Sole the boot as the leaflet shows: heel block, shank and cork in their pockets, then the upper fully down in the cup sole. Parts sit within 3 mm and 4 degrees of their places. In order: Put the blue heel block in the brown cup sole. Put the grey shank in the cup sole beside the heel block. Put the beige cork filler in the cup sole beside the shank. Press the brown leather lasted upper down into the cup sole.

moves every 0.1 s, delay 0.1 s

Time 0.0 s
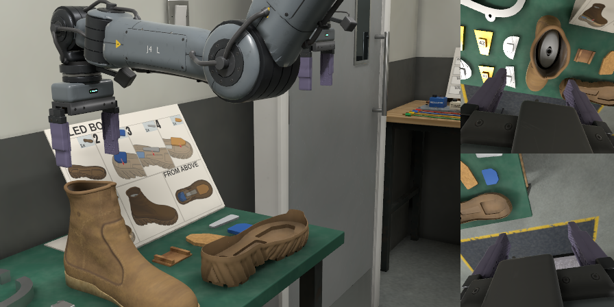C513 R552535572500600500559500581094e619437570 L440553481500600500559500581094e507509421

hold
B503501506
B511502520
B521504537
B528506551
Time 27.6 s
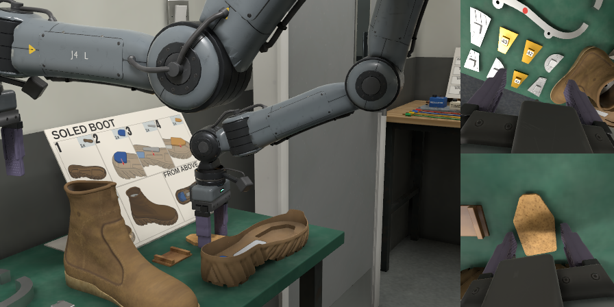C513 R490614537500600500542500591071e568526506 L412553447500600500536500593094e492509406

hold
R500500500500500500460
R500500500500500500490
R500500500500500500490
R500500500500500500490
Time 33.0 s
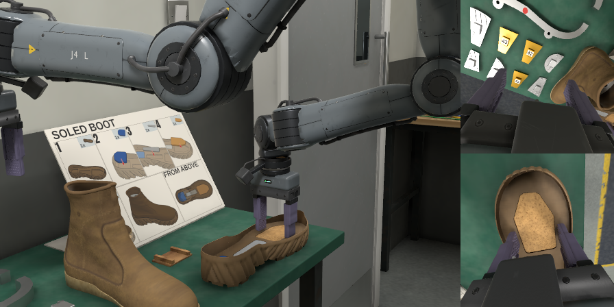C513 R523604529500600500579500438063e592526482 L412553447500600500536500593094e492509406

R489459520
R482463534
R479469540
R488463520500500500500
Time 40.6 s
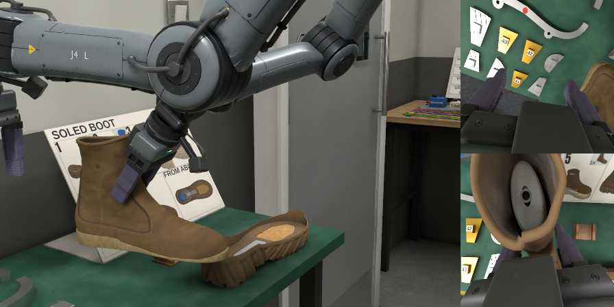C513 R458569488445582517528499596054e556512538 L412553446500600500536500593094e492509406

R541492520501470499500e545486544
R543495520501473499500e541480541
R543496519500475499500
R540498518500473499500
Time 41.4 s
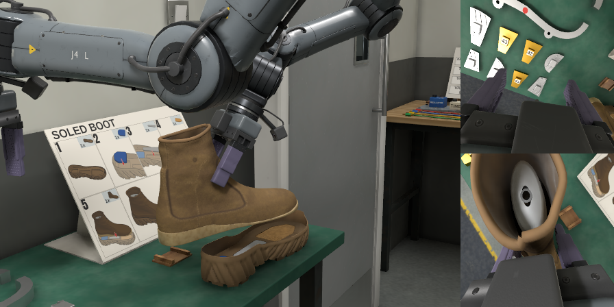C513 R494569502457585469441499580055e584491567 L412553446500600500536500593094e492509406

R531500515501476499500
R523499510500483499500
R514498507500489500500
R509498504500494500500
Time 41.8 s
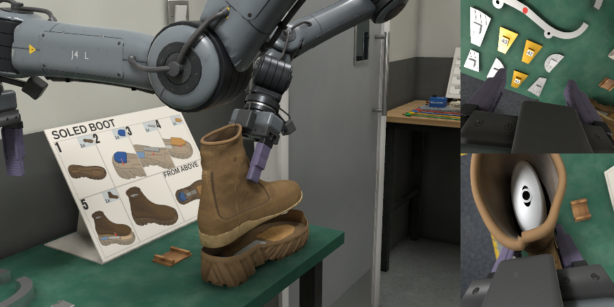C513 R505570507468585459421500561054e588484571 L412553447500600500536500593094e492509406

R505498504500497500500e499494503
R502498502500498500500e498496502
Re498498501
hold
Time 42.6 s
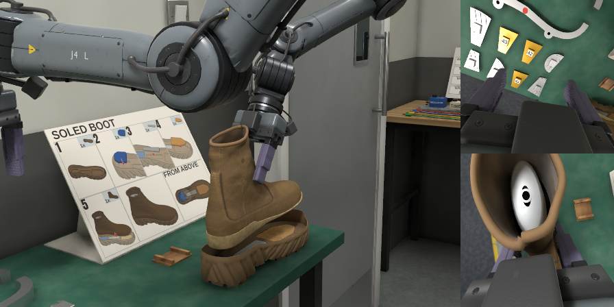C513 R507573507468586459420498560054e588484572 L412553447500600500536500593094e492509406

R500509500
R499508500
R499506499
R498503499
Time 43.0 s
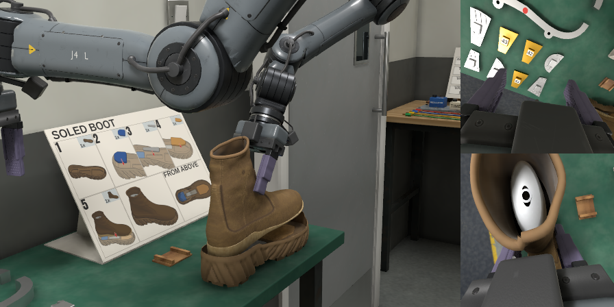C513 R507577507468586459420498560054e588486570 L412553447500600500536500593094e492509406

R498500498
R498498499
R499499500499500501500
R500500501
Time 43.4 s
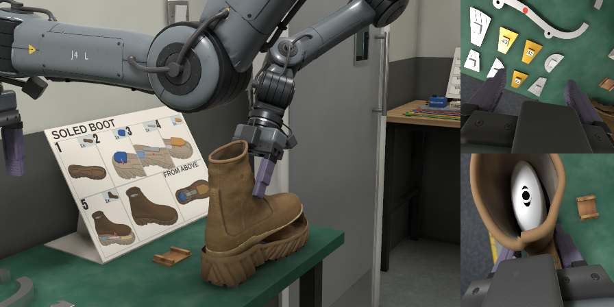C513 R506578506468585459420498559054e587487570 L412553447500600500536500593094e492509406

R501502502498500502500
R501504502497500502500
R501506503497500502500
R502505502498500501500
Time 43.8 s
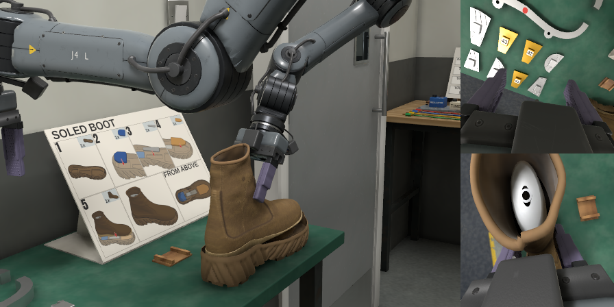C513 R507581507466583456420498560054e589488569 L412553447500600500536500593094e492509406

R502505503498500501500
R502504503498500501500
R501502503
hold
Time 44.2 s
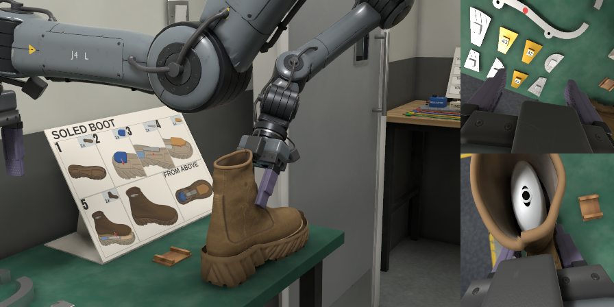C513 R507584508464581453420499559054e590488569 L412553447500600500536500593094e492509406

R500499501
hold
hold
R500501500501501500529
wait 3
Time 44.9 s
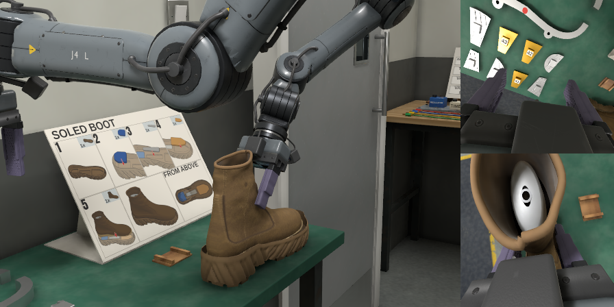C513 R507584508464581453420499560056e590488569 L412553447500600500536500593094e492509406

hold
R500501500
R502498502500500500511
R504491504
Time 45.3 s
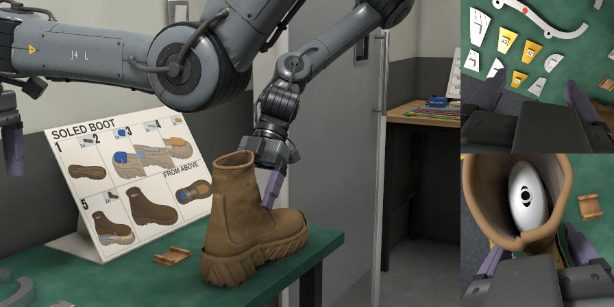C513 R507584508464581454420499560090e590488569 L412553447500600500536500593094e492509406

R507482509
R510473514
R512468517
R513466518
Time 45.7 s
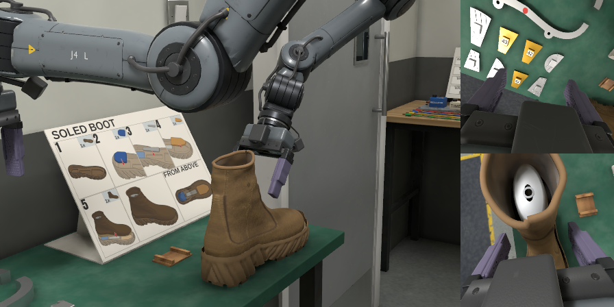C513 R511574513464581454420499560094e596479574 L412553447500600500536500593094e492509406

R513465517
R513465517
R511471514
R508479510
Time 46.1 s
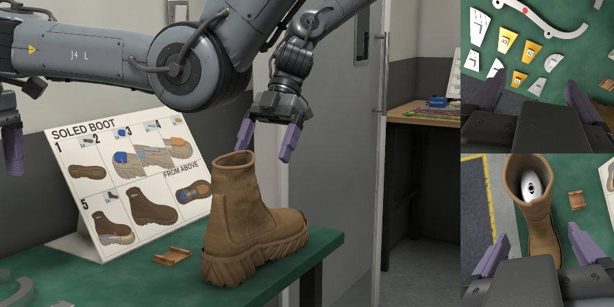C513 R517559520464581454420498560094e603464578 L412553447500600500536500593094e492509406

R504488505
R501495502
hold
R500500500
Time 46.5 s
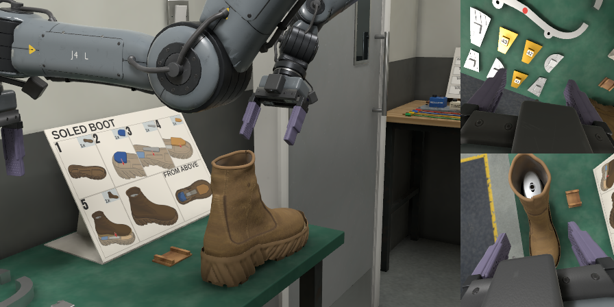C513 R518555522464581454420499560094e604461578 L412553447500600500536500593094e492509406

hold
hold
hold
hold
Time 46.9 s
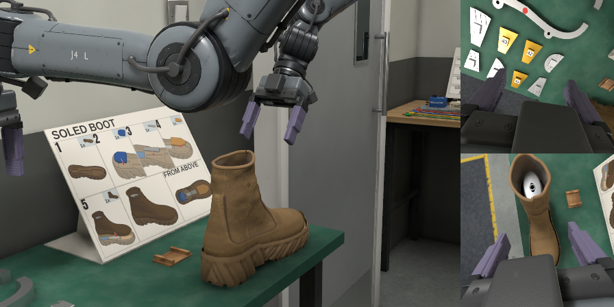C513 R518555522464581454420499560094e604461578 L412553447500600500536500593094e492509406

hold
hold
hold
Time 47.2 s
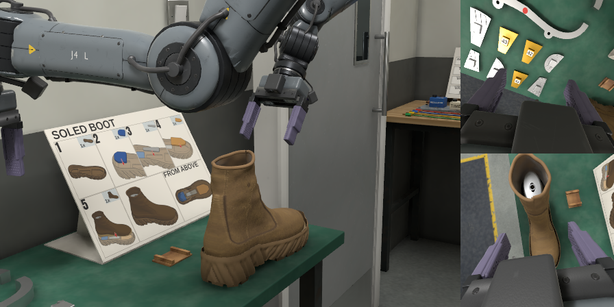C513 R518555522464581454420499560094e604461578 L412553447500600500536500593094e492509406

hold
hold
hold
hold
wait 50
done
